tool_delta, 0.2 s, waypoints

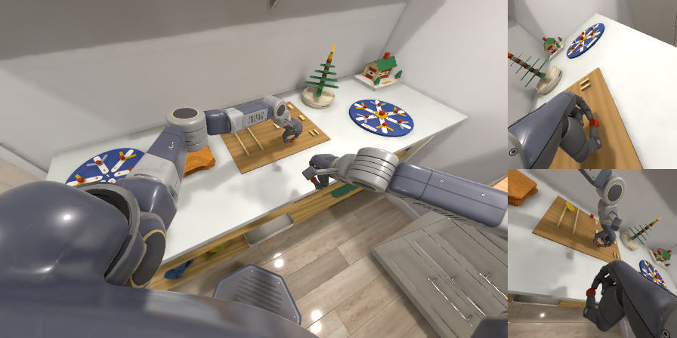R 195 465 301, -1 100 0, -8 0 100, 5, tips 18 32 107, 18 60 108, 6 46 63, -10 43 56, -22 42 51. L 170 546 571, 0 100 0, -83 0 -56, 5, tips 18 -32 106, 18 -60 108, 7 -45 63, -10 -42 56, -22 -41 51. Base. Head 20 53. Camera 586, 0 80 60, 100 0 0

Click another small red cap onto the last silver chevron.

R474531506500499519495t500504497i501494496m500500500r500500500l501500500 L492530475500500510495t500496497i501506497m500500500r500498499l500499500 B500500500 E499500
